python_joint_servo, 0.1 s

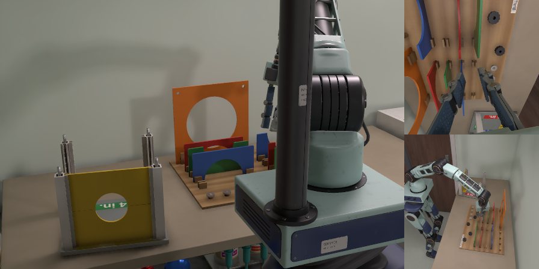R joints 24 57 5 61 9 72 51, 612 -161 177, -7 26 -96, -97 -25 1, 30. Torso joints 438. Base. Camera -798 524 696, 90 -30 -33, -32 -95 -2
arm.servo_j([0.411, 0.996, 0.084, 1.061, 0.153, 1.252, 0.897])
arm.gripper.move(0.030)
torso.move(0.438)
base.move(0.000, 0.000, 0.000)

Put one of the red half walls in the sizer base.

arm.servo_j([0.448, 1.062, 0.061, 0.973, 0.213, 1.245, 1.011])
